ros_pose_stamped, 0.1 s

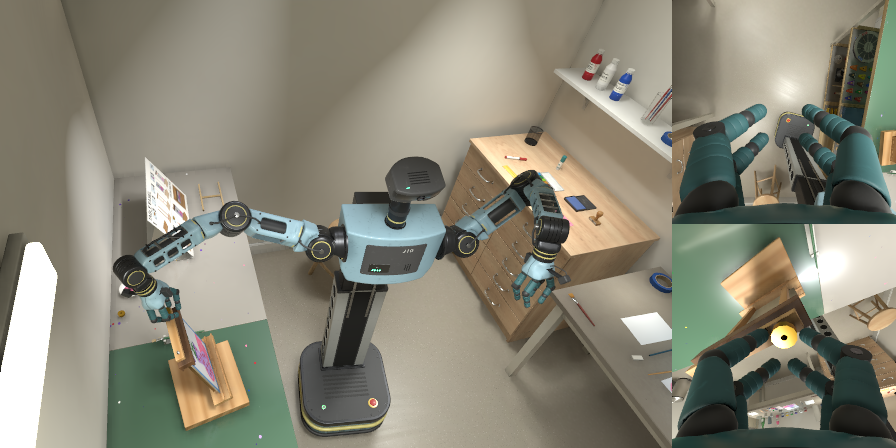R 203 -681 420, -6 32 -94, -98 18 13, 31, tips 18 -23 131, 19 24 131, -19 12 128, -19 -12 128. L 339 335 612, 31 0 -95, 26 -96 9, 36, tips 19 26 131, 19 -26 131, -19 -26 131, -19 26 131. Base. Camera 998 -429 1589, -69 18 -70, 13 98 12
right_pose: {position: {x: 0.2025, y: -0.6807, z: 0.4197}, orientation: {x: -0.622, y: 0.765, z: 0.147, w: 0.080}}
right_gripper: {position: 0.0310}
right_thumb: {thumb_x: 0.0183, thumb_y: -0.0234, thumb_z: 0.1305}
right_index: {index_x: 0.0186, index_y: 0.0238, index_z: 0.1308}
right_middle: {middle_x: -0.0186, middle_y: 0.0117, middle_z: 0.1279}
right_ring: {ring_x: -0.0186, ring_y: -0.0117, ring_z: 0.1280}
left_pose: {position: {x: 0.3395, y: 0.3354, z: 0.6117}, orientation: {x: 0.979, y: 0.134, z: 0.155, w: 0.023}}
left_gripper: {position: 0.0356}
left_thumb: {thumb_x: 0.0187, thumb_y: 0.0261, thumb_z: 0.1308}
left_index: {index_x: 0.0186, index_y: -0.0257, index_z: 0.1305}
left_middle: {middle_x: -0.0186, middle_y: -0.0257, middle_z: 0.1315}
left_ring: {ring_x: -0.0186, ring_y: 0.0256, ring_z: 0.1313}
base: {forward: 0.0000, left: 0.0000, turn_left: 0.000}

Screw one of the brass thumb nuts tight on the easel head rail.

right_pose: {position: {x: 0.2016, y: -0.6810, z: 0.4198}, orientation: {x: -0.622, y: 0.765, z: 0.147, w: 0.080}}
right_gripper: {position: 0.0360}
right_thumb: {thumb_x: 0.0183, thumb_y: -0.0260, thumb_z: 0.1305}
right_index: {index_x: 0.0186, index_y: 0.0258, index_z: 0.1318}
right_middle: {middle_x: -0.0186, middle_y: 0.0247, middle_z: 0.1309}
right_ring: {ring_x: -0.0186, ring_y: -0.0247, ring_z: 0.1310}
left_pose: {position: {x: 0.3393, y: 0.3354, z: 0.6118}, orientation: {x: 0.979, y: 0.134, z: 0.155, w: 0.023}}
left_gripper: {position: 0.0363}
left_thumb: {thumb_x: 0.0187, thumb_y: 0.0263, thumb_z: 0.1307}
left_index: {index_x: 0.0186, index_y: -0.0268, index_z: 0.1305}
left_middle: {middle_x: -0.0186, middle_y: -0.0256, middle_z: 0.1315}
base: {forward: -0.0002, left: -0.0001, turn_left: 0.000}
